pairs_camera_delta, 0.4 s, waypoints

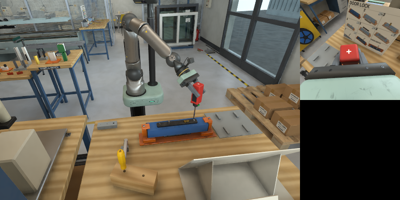R 251 -36 845, 58 79 -20, -73 39 -56, 42. Base. Camera 716, -4 -84 -54

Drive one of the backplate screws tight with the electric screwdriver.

position x=+3 y=+11 z=+5 grip=-40
